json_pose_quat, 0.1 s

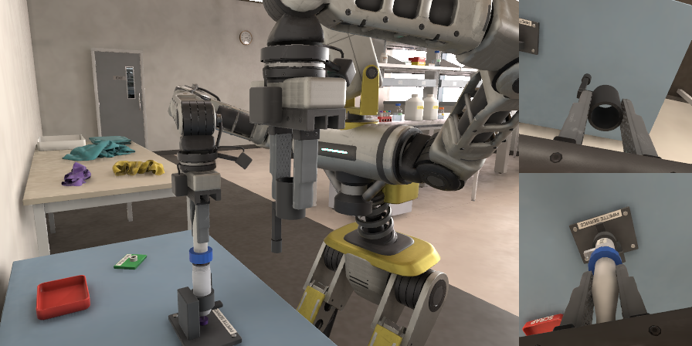R 445 -25 961, 0 1 -100, 21 98 1, 25. L 484 261 1104, 0 0 -100, 15 99 0, 32. Base. Camera 755 553 1208, -60 -77 -20, -79 61 0
{"right": {"position": [0.445, -0.025, 0.961], "rotation": [0.001, 0.107, 0.994, 0.003], "gripper": 0.025}, "left": {"position": [0.484, 0.261, 1.104], "rotation": [0.001, 0.075, 0.997, -0.001], "gripper": 0.032}, "base": [0.000, 0.000, 0.000]}

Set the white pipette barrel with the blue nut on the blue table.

{"right": {"position": [0.443, -0.028, 0.999], "rotation": [0.001, 0.106, 0.994, 0.003], "gripper": 0.018}, "left": {"gripper": 0.019}}
